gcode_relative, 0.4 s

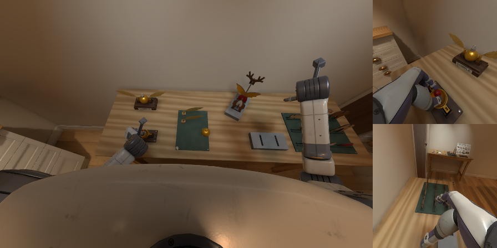R 499 -499 258, 47 -10 -87, -22 -98 0, 96, tips 15 -12 123, 21 106 124, 4 106 125, -13 107 122, -28 104 102. L 397 275 72, 47 -16 -87, -31 -95 1, 8, tips 15 -29 124, 16 -60 126, 7 -45 63, -10 -42 56, -22 -42 51. Base. Head 3 62. Camera 115 4 718, 47 2 -88, 5 -100 0

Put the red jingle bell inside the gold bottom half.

T2 G91 G1 X0.2 Y1.1 Z-1.6 A0.2 B0.0 C0.2 S0.0
